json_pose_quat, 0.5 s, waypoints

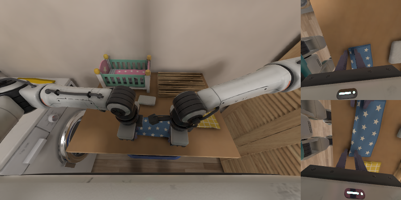R 295 -93 7, 5 0 -100, 99 -10 5, 27. L 312 70 7, 5 0 -100, 99 -9 5, 27. Base. Head 0 52. Camera 145 0 466, 62 0 -79, 0 -100 0
{"right": {"position": [0.295, -0.093, 0.007], "rotation": [0.019, 0.741, 0.671, 0.018], "gripper": 0.027}, "left": {"position": [0.312, 0.070, 0.007], "rotation": [0.018, 0.739, 0.673, 0.018], "gripper": 0.027}, "base": [0.000, 0.000, 0.000], "head": [0.000, 0.908]}

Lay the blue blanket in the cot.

{"right": {"position": [0.295, -0.093, 0.003], "rotation": [0.019, 0.741, 0.670, 0.017]}, "left": {"position": [0.312, 0.070, 0.002]}}
